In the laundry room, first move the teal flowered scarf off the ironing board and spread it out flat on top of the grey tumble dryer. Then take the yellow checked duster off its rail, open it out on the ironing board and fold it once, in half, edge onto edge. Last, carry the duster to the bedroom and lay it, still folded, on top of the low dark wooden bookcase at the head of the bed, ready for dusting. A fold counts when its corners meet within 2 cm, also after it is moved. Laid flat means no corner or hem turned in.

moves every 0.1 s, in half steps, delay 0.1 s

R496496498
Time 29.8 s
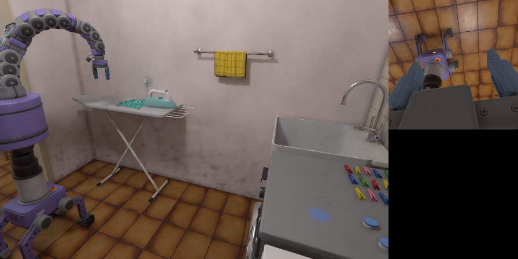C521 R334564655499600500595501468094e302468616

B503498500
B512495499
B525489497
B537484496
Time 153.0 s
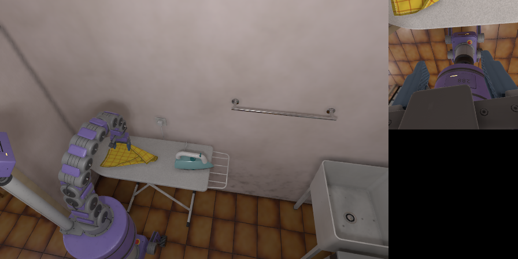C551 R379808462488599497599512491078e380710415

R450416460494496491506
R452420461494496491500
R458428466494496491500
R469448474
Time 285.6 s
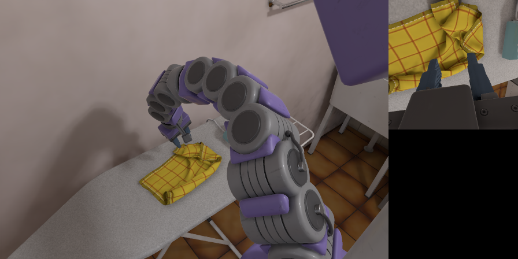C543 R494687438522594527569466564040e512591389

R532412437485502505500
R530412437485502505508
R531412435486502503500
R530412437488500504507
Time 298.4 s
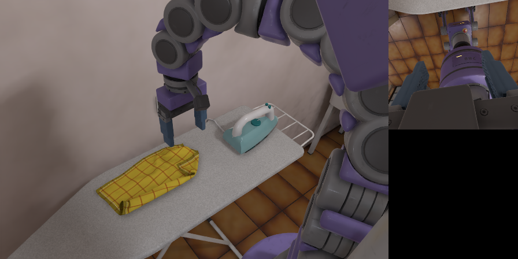C543 R497624379505600493580500560079e543541355

R501586566504526501500
R501584566504526501493
R501584566504526501500
R500582568506526502493
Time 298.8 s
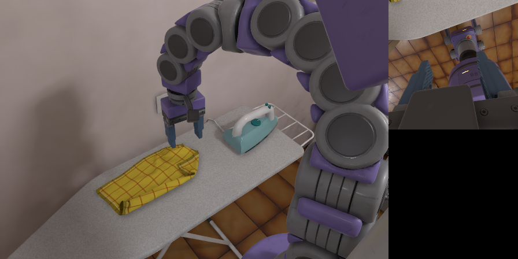C543 R496643393504600494590499544066e537550366

R501584566506524502500
R501582566505524504494e481558561
R501584566503526503500
R500584568506526502493
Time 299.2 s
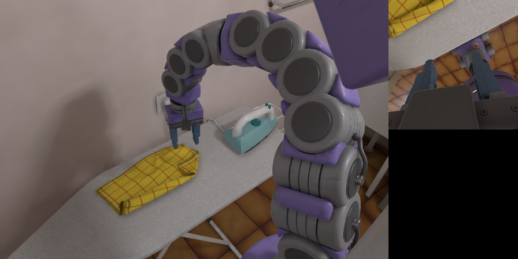C543 R496661408502600495596499526053e532561378

R501584566506526500500
R499584566506526502494
R500584564504524501500
R498584568504524501493
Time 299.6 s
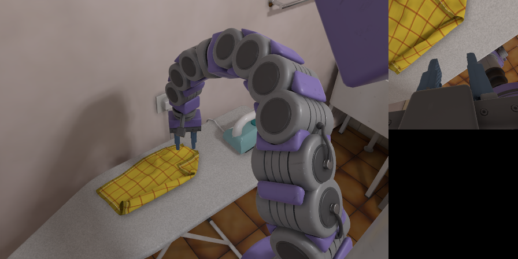C543 R496680422502600497600499507040e526575390

R499584566506526502500
R500584558506524502500
R500576545504518501497
R500570530504512501500
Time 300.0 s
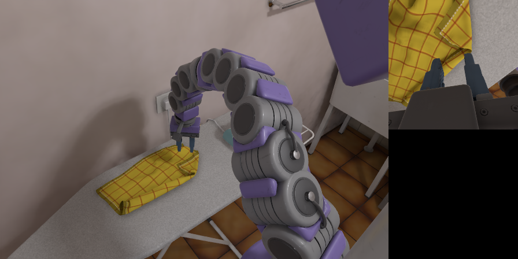C543 R496699436501600498599499490030e520591400

R499564519504506501500
R499560508
R500560500
R500560496
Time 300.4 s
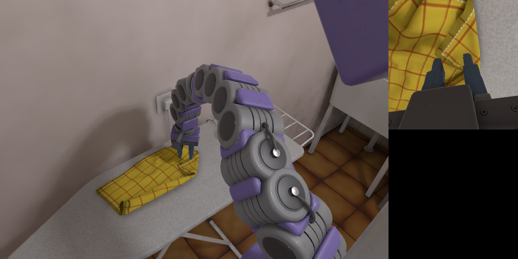C543 R496713440500600499599500486030e516603405

R499546497
R500532500
R501516498
hold
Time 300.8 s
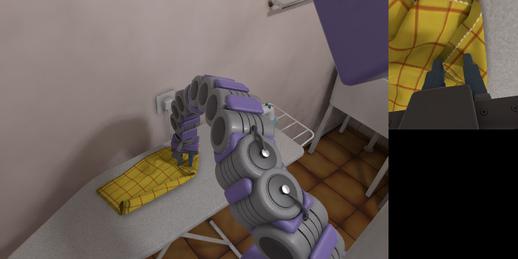C543 R495723440500600500599500486030e514612406

hold
hold
R503498499
R503500499
R501502498
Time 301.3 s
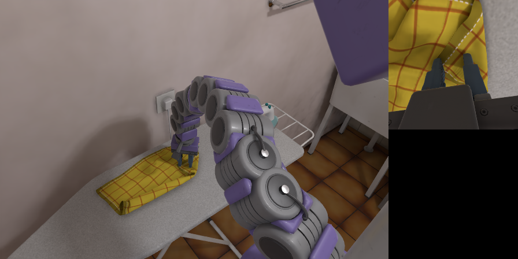C543 R495723440500600500599500486030e513613406

R501502498
R501502498
R501502498
R501502498
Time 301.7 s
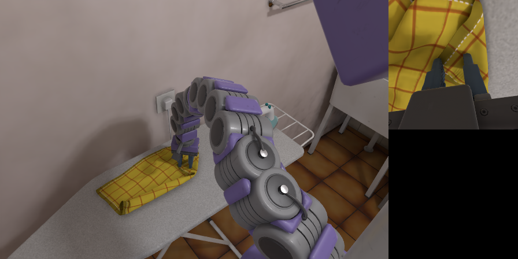C543 R495724440500600500599500486030e513613407

R501502498
R503502499500500500494
hold
hold
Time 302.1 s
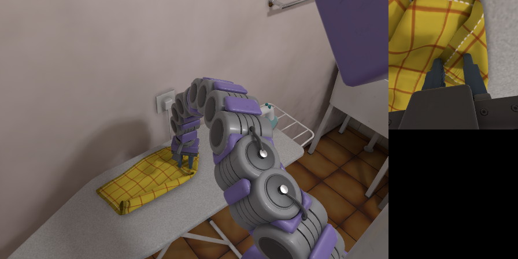C543 R495724440500600500599500486029e513614407

hold
R501502498500502500493
hold
hold
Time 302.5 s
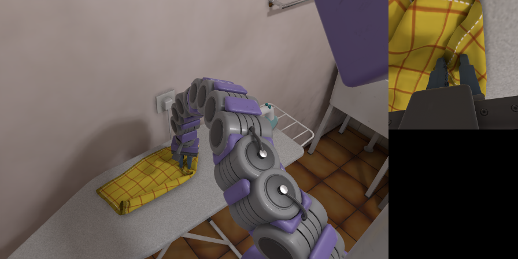C543 R495724440500600500599500485018e513614407

hold
R503502497500500500494
hold
hold
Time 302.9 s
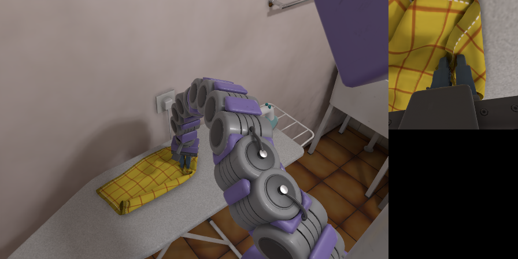C543 R495724440500600500599500485012e513614407

hold
R503504499501500498496
R503502499
R503502499498500499497
hold
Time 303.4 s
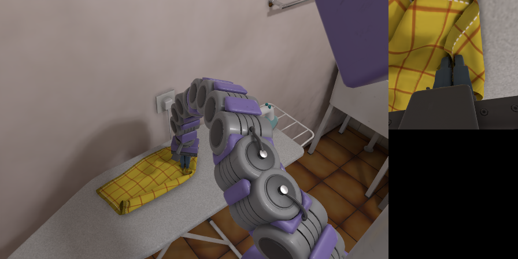C543 R495724440500600500599500485007e513614406

R503502497500500500500
hold
hold
hold
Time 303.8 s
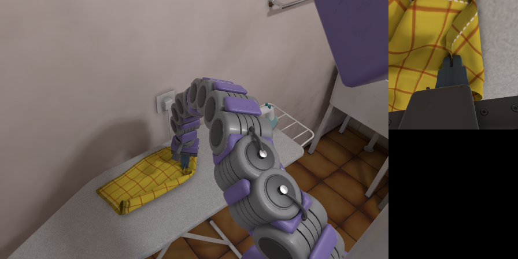C543 R495724440500600500599500485002e513614407

hold
hold
hold
hold
hold
hold
R503504499
hold
R503502497
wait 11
R503504499
hold
R503502497
hold
hold
hold
hold
hold
hold
R503504499
hold
R503502497
